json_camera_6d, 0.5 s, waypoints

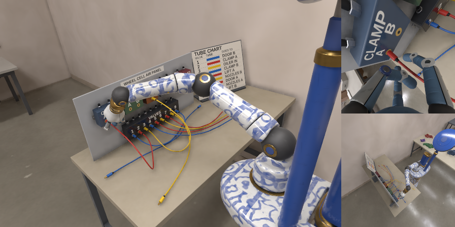R -286 46 1121, -37 46 81, 58 80 -19, 31, tips 0 28 100, 19 10 146, -19 10 146. Base. Camera 814, -9 -85 -51
{"arm": {"position": [-0.286, 0.046, 1.121], "rotation": [0.728, -0.395, 0.561, 0.576, 0.796, -0.186], "gripper": 0.031, "thumb": [0.000, 0.028, 0.100], "index": [0.019, 0.010, 0.146], "middle": [-0.019, 0.010, 0.146]}, "base": [0.000, 0.000, 0.000]}

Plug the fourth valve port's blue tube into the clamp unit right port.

{"arm": {"position": [-0.269, 0.026, 1.097], "rotation": [0.733, -0.395, 0.554, 0.571, 0.799, -0.186], "gripper": 0.031, "thumb": [0.000, 0.028, 0.103], "index": [0.018, 0.011, 0.146], "middle": [-0.019, 0.009, 0.146]}, "base": [0.000, 0.000, 0.000]}
